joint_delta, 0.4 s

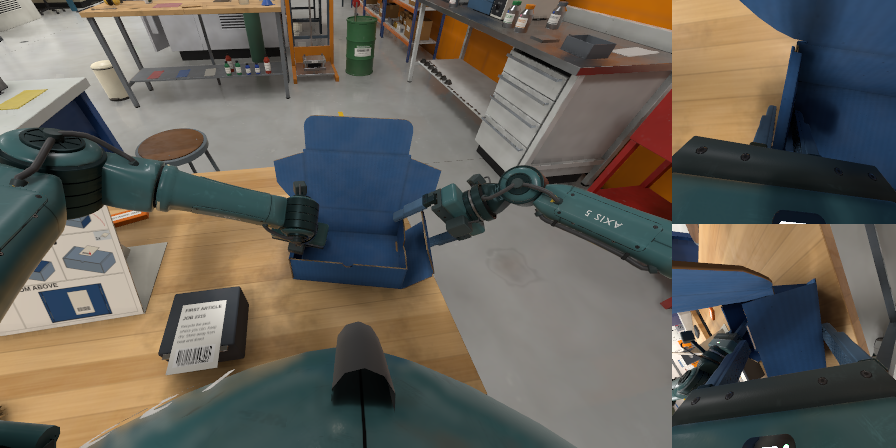R joints 63 51 -75 92 -75 51 -148, 508 -137 97, 14 68 -72, -3 -72 -69, 100. L joints 85 24 -116 96 -131 68 -96, 522 121 23, 47 15 -87, -4 -98 -20, 23. Torso joints 423. Base. Head 4 47. Camera 106 5 531, 68 5 -73, 7 -100 0

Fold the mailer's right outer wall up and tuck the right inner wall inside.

R514506461606294372723492 L487497489492472494516499 T499 B500500500
